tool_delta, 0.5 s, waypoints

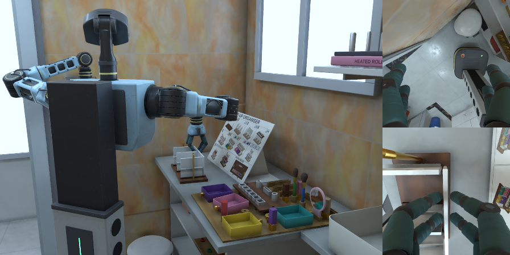R 23 463 1594, 1 100 4, 98 -2 22, 11, tips 19 -14 131, 19 14 132, -19 13 131, -19 -13 130. L -497 239 1588, 0 100 0, 93 0 -36, 112, tips 19 66 131, 19 -66 131, -19 -66 131, -19 66 131. Base. Camera 568, 0 21 98, 100 1 0

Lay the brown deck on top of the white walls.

R501500477500499500501t500500500i500500500m500500500r500500500 L500501500 B500500500
